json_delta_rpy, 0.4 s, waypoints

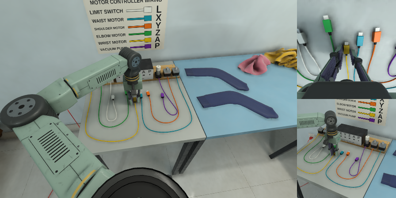R 728 -11 22, 0 0 -100, -2 -100 0, 22. Camera 233 -11 585, 65 -9 -75, -14 -99 0

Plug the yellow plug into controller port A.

{"arm": {"position": {"x": 0.0, "y": -0.1, "z": 0.3}, "grip": 0.00}}
